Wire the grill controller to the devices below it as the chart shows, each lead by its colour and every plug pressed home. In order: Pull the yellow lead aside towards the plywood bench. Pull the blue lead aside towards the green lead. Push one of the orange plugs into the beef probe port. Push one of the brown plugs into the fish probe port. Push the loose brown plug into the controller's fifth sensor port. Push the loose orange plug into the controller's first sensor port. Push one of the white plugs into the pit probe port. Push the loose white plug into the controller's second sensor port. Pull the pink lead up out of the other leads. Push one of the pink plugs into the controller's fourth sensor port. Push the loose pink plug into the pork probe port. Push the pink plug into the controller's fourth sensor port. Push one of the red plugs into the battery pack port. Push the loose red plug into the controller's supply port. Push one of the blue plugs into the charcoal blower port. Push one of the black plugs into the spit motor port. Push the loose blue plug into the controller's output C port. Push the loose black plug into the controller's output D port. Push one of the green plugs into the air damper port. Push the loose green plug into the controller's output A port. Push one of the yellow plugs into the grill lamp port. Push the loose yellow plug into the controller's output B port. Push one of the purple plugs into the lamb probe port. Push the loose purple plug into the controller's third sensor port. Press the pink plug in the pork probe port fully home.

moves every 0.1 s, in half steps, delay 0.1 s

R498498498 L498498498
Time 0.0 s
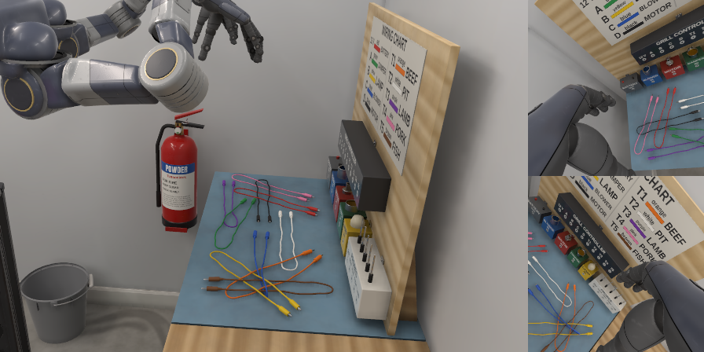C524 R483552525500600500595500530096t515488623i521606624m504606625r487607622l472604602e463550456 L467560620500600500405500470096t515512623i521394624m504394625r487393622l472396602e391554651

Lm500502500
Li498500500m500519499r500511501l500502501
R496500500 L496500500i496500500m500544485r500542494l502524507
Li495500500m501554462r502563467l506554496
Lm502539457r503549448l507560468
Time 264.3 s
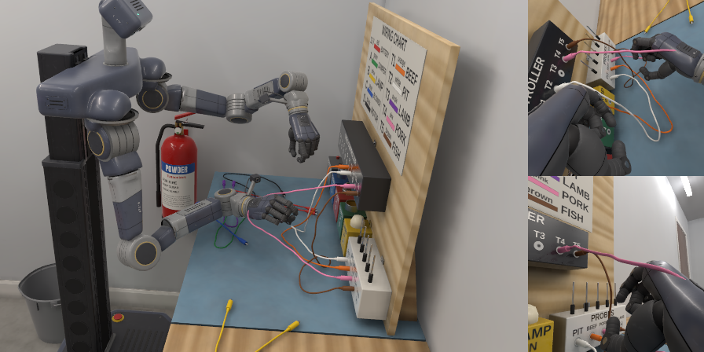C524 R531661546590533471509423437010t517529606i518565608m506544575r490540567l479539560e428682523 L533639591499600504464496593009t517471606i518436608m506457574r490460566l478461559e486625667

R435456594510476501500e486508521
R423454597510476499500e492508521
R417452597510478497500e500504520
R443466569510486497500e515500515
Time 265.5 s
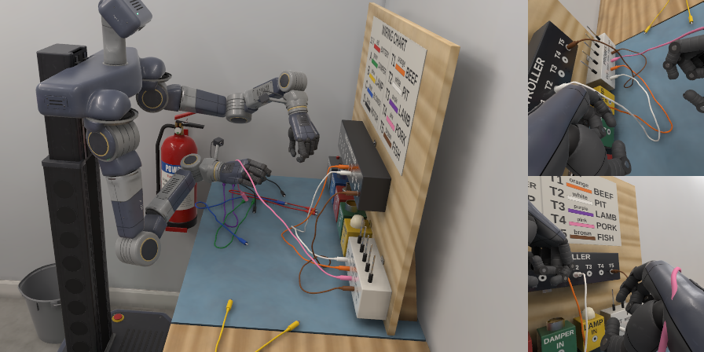C524 R513648574593537500527432432011t517528606i518566608m506544575r490540567l479539560e427684530 L533639591499600504464496593009t517471606i518436608m506457574r490460566l478461559e486625667

hold
hold
hold
hold
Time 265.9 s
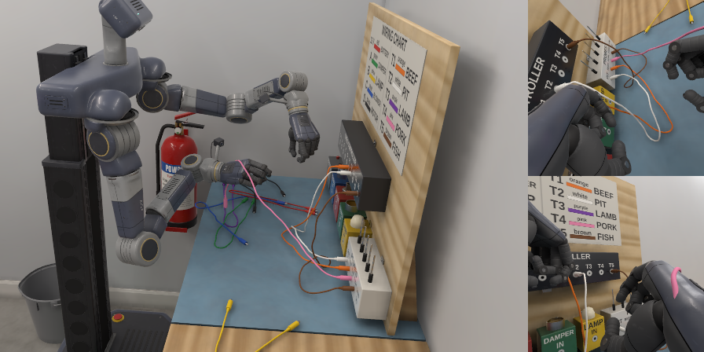C524 R513648574593537500527432432011t517528606i518566608m506544575r490540567l479539560e427684530 L533639591499600504464496593009t517471606i518436608m506457574r490460566l478461559e486625667

hold
hold
hold
hold
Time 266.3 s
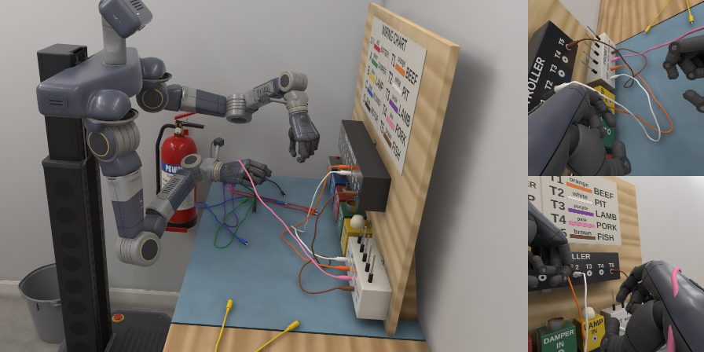C524 R513648574593537500527432432011t517528606i518566608m506544575r490540567l479539560e427684530 L533639591499600504464496593009t517471606i518436608m506457574r490460566l478461559e486625667

hold
hold
hold
hold
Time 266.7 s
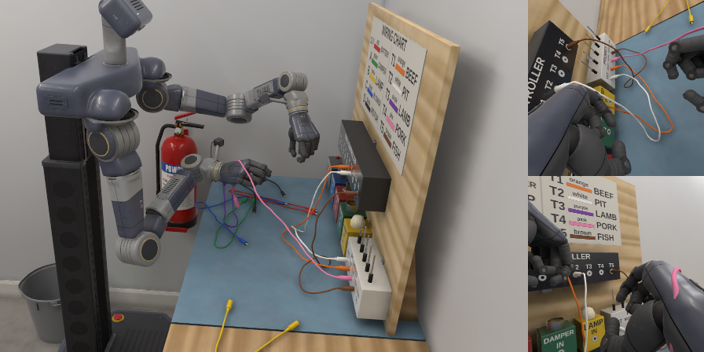C524 R513648574593537500527432432011t517528606i518566608m506544575r490540567l479539560e427684530 L533639591499600504464496593009t517471606i518436608m506457574r490460566l478461559e486625667

hold
hold
hold
hold
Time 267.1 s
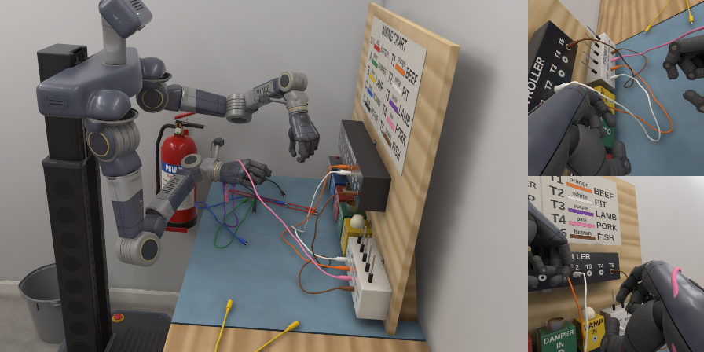C524 R513648574593537500527432432011t517528606i518566608m506544575r490540567l479539560e427684530 L533639591499600504464496593009t517471606i518436608m506457574r490460566l478461559e486625667

hold
hold
hold
hold
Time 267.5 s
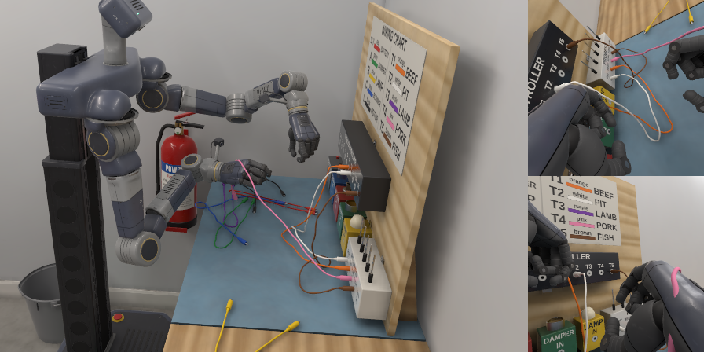C524 R513648574593537500527432432011t517528606i518566608m506544575r490540567l479539560e427684530 L533639591499600504464496593009t517471606i518436608m506457574r490460566l478461559e486625667

hold
hold
hold
hold
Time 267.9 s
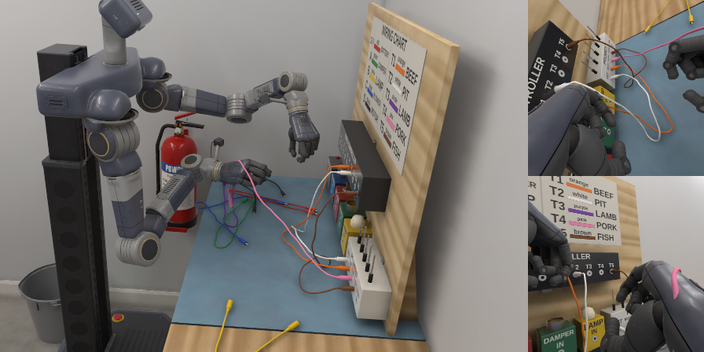C524 R513648574593537500527432432011t517528606i518566608m506544575r490540567l479539560e427684530 L533639591499600504464496593009t517471606i518436608m506457574r490460566l478461559e486625667

hold
hold
hold
hold
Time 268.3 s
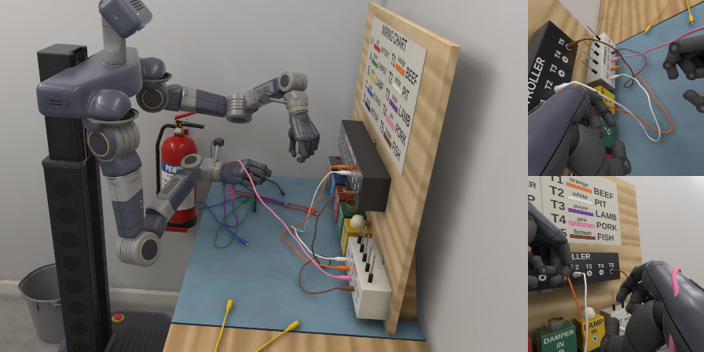C524 R513648574593537500527432432011t517528606i518566608m506544575r490540567l479539560e427684530 L533639591499600504464496593009t517471606i518436608m506457574r490460566l478461559e486625667

hold
hold
hold
hold
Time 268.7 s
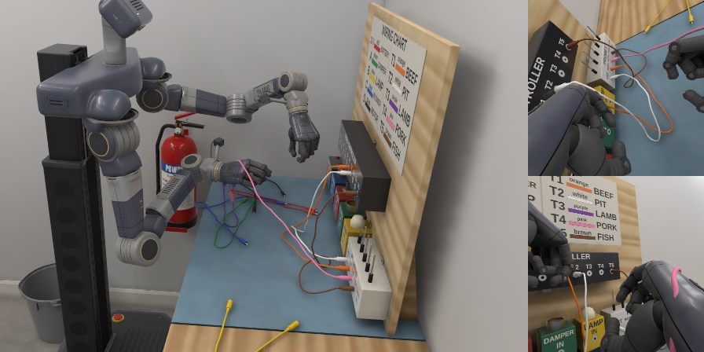C524 R513648574593537500527432432011t517528606i518566608m506544575r490540567l479539560e427684530 L533639591499600504464496593009t517471606i518436608m506457574r490460566l478461559e486625667

hold
hold
hold
hold
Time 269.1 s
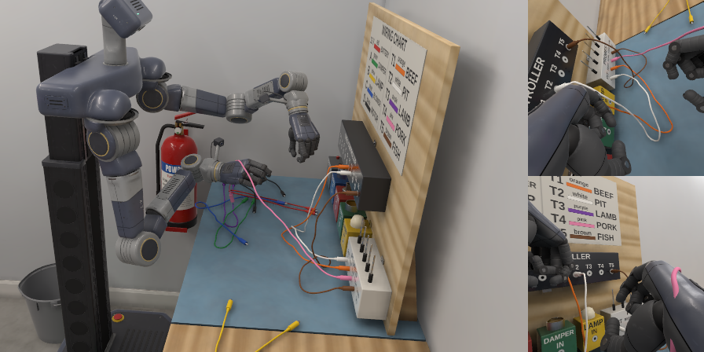C524 R513648574593537500527432432011t517528606i518566608m506544575r490540567l479539560e427684530 L533639591499600504464496593009t517471606i518436608m506457574r490460566l478461559e486625667

hold
hold
hold
R499498486
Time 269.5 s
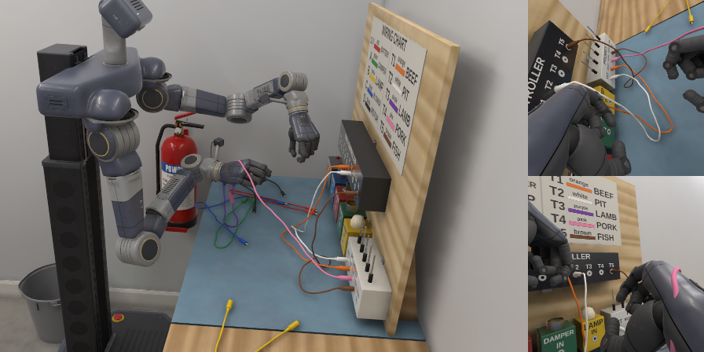C524 R513648574593537500527432432011t517528606i518566608m506544575r490540567l479539560e427684530 L533639591499600504464496593009t517471606i518436608m506457574r490460566l478461559e486625667

R499496470e471504491
R498496454e468502477
R501498442e476494458
R502502436e488484437
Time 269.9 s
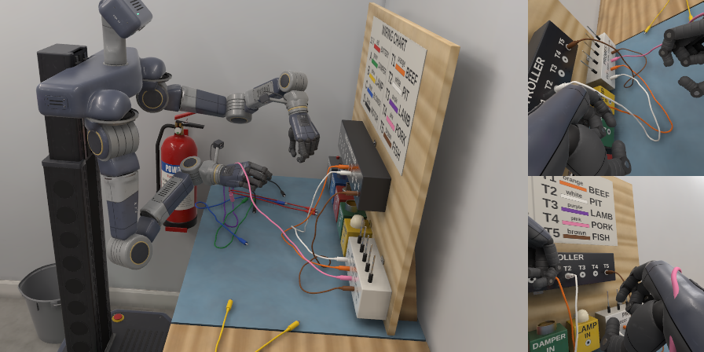C524 R513648567593537500527432432011t517528606i518566608m506544575r490540567l479539560e421684527 L533639591499600503464496593009t517471606i518436608m506457574r490460566l478461559e486625667

R502504432
R501508430
R498512432
R498518434
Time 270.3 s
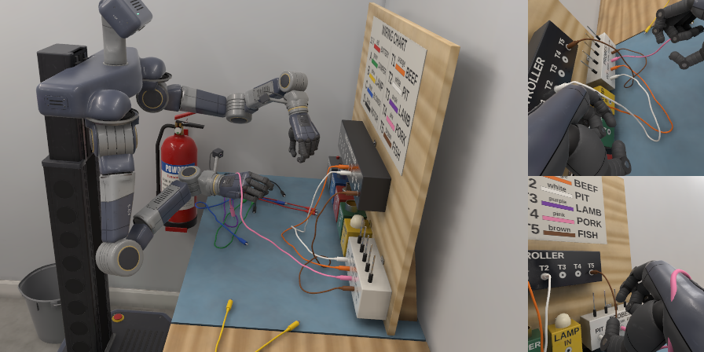C524 R514649552593537500527432432012t517528606i518566608m506544575r490540567l479539560e419679511 L533639591499600504464496593009t517471606i518436608m506457574r490460566l478461559e486625667

R498522436
R497526442502502504500
R497526449503504508500
R497524464504508516500
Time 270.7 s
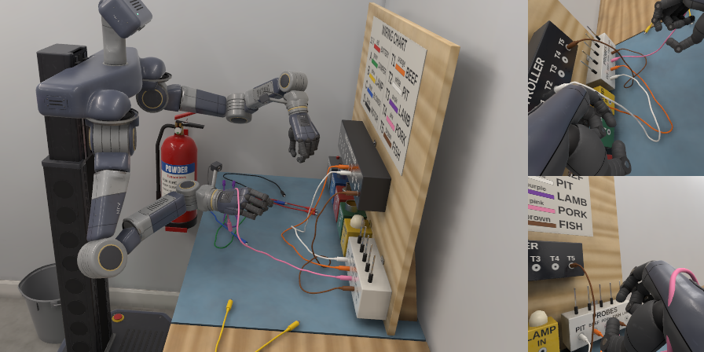C524 R514656537592539499528433431012t517528606i518566608m506544575r490540567l479539560e412669495 L533639590499600504464496593009t517471606i518436608m506457574r490460566l478461559e486625667

R498520474506510523500
R498520480508512525500
R498520482508512527500
R496522484508512527500
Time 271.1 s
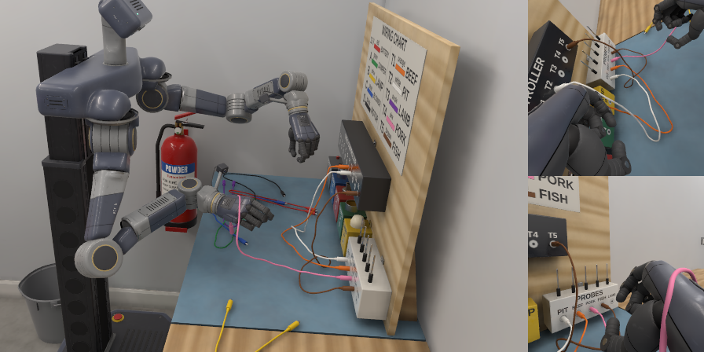C524 R514661532585553495533442426012t517528606i518566608m506544575r490540567l479539560e411671497 L533639590499600504464496593009t517471606i518436608m506457574r490460566l478461559e486625667

R496522484508512527500
R497524486508512527500
R499526488508512527500e523518530
R497528490508512527500e527516529
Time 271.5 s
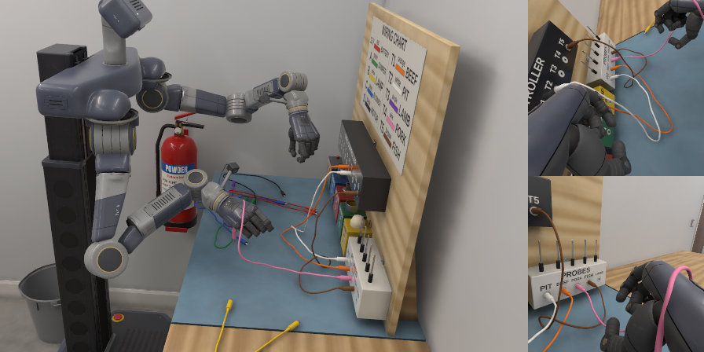C524 R513667528571570492537454419012t517528606i518566608m506544575r490540567l479539560e413676504 L533639590499600504464496593009t517471606i518436608m506457574r490460566l478461559e486625667

R497526492508510525500e527514533
R497528494508510525500e525518538
R497530494508512527500e528516541
R496530496508512527500e533510535
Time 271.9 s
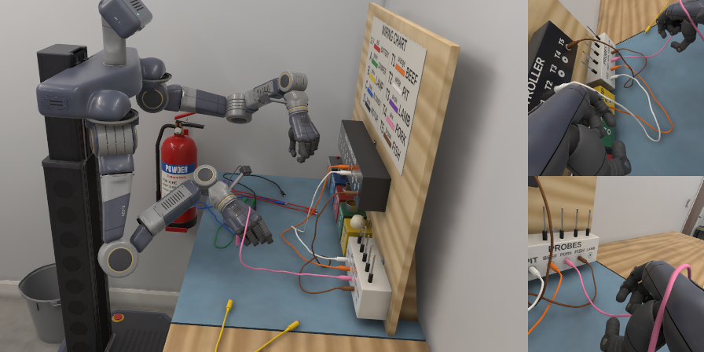C524 R512674526555583492538466414012t517528606i518566608m506544575r490540567l479539560e418679511 L533639590499600504464496593009t517471606i518436608m506457574r490460566l478461559e486625667

R498530496506512525500e534504527
R498528498506510523500e532500519
R498524500506508521500e529500517
R498518498504508516500e523498512
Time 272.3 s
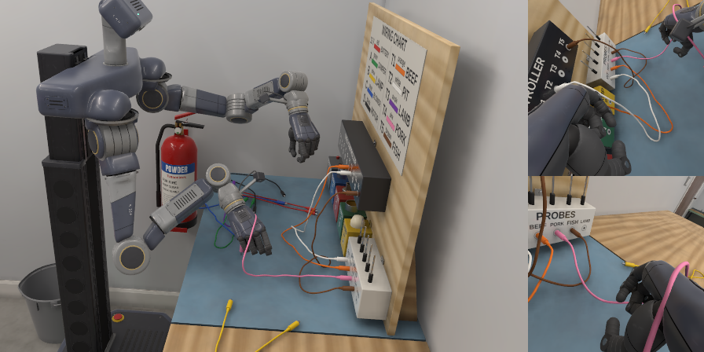C524 R511681525538592493536478409012t517528606i518566608m506544575r490540567l479539560e425681517 L533639590499600504464496593009t517471606i518436608m506457574r490460566l478461559e486625667

R498512500503506512500e517498508
R498506500e510498503
hold
hold
